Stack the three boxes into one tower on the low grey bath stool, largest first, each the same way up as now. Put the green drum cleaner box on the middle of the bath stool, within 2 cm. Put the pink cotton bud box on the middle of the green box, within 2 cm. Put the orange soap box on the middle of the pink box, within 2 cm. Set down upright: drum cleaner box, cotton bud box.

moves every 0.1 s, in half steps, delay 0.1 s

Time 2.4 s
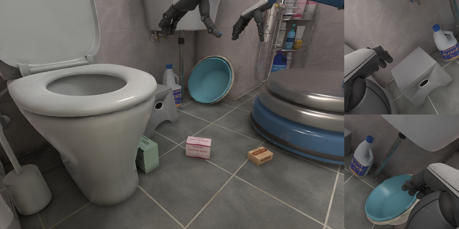C526 R606521541499600501427499568136t521485675i530648677m506649678r482650673l460647646e738479506 L520515450499600499572500431136t521551650i530319651m506319652r482317647l458326623e599419343

R504488498500472500500e523514609 L479528488489500510500t500489511i500505505m500505505r500506505l501503504
R505484496499468498500e520508626 L475532485485500511500t501495506i500504504m500504504r500505504
R505482496497464499500e517502623 L475534485486500513500
R505480497497462499500e515498601 L475534485487500515500t500499501i500501500m500501500r500502502
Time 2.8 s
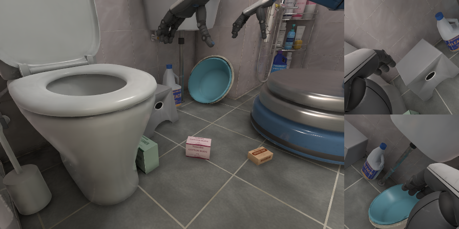C526 R607518540499600502414498551136t521484675i530648677m506649678r482650673l460647646e742482528 L515521446492599490572499431136t522541660i530328660m506327661r482326655l459332629e600424345

R506480495497462499500e514494584 L475534485486500513500t500497501i500502501m500502500
R505480496497462499500 L476532487486500513500t499500500i500500501m500501500
R505480496497462499500 L475534485486500513500t500500499i500500501
R505480496498462501500 L475534485488500512500t500497502i500502501m500501501
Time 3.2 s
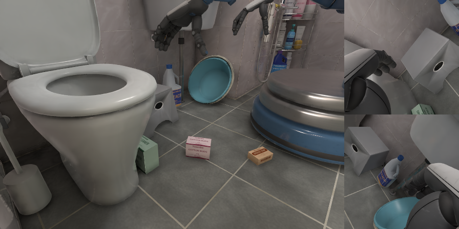C526 R609513539499600502403499524136t521484675i530648677m506649678r482650673l460647646e744481547 L509528443482596480573499431136t521540661i530329661m506329662r482327657l459332629e603432350

R505480496498462501500 L477534484488500512500t500493504i500505501m500502501
R505480496497462499500 L477534484487500515500i500504501
R505478496496462500500 L476536487487500515500t500497502i500501501
R505480496496462500500 L476534487486500513500i500499500
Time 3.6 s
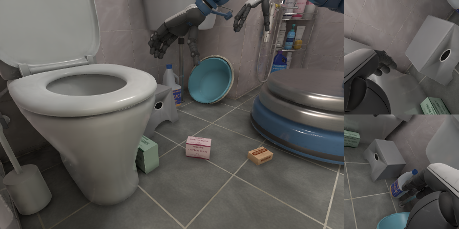C526 R610508538499600501400499495136t521484675i530648677m506649678r482650673l460647646e743478563 L504535439473592471573500431136t522533665i530333663m506330663r482327657l459332629e606440355

R505480496497462499500 L475534485486500513500t500506497i500496499m500498500
R503480496497462499500 L477536484486500513500i500496498
R503480496497462499500 L475536485486500513500m500498499
R505480496497462499500 L475536485486500513500
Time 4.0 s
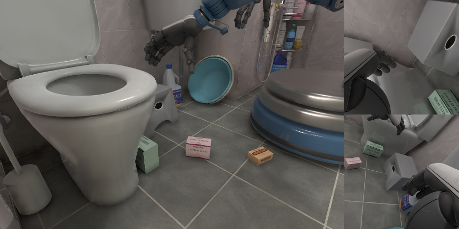C526 R611504537499600501406499466136t521484675i530648677m506649678r482650673l460647646e740474578 L498541435465585462573499432136t522538662i530329661m506329663r482327657l459332629e609448361

R505480496497462499500 L475536485486500513500
R505480496497464499500 L477536484486500513500
R503480496497466499500 L477536484487500515500
R503482496497470499500 L477534484488500512500
